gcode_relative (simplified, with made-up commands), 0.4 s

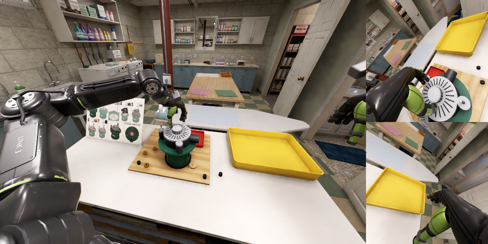R 578 -239 1209, -1 0 -100, 100 -4 -1, 96, tips 15 -12 123, 21 106 124, 4 106 125, -13 107 122, -28 104 102. L 500 283 1120, -1 0 -100, -97 24 1, 59, tips 15 -9 124, 23 -84 126, 6 -83 125, -10 -40 66, -21 -39 59. Base. Camera 102 42 1423, 74 39 -55, 47 -88 0

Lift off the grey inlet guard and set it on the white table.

T2 G91 G1 X1.0 Y-0.5 Z-4.4
